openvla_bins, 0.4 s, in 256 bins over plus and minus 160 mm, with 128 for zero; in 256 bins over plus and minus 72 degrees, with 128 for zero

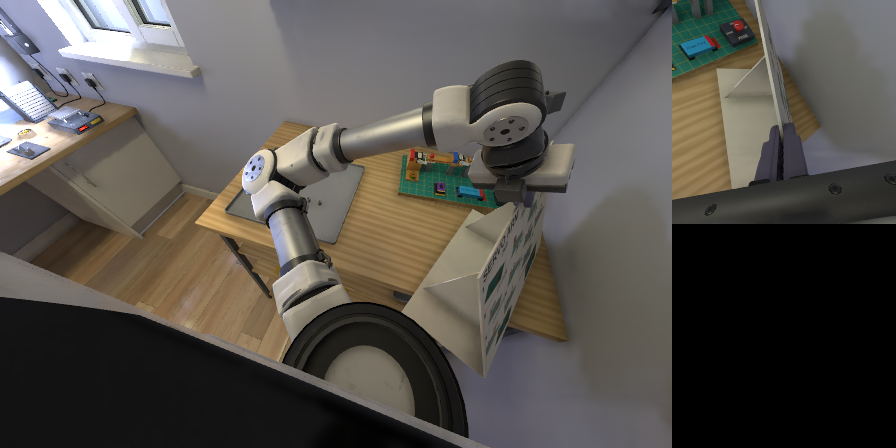R 328 -43 392, 65 38 66, 65 17 -74, 3. Base. Head 18 54. Camera 573, 0 -59 -81

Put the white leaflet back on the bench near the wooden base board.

109 91 144 128 144 151 0 128 128 128 128 128
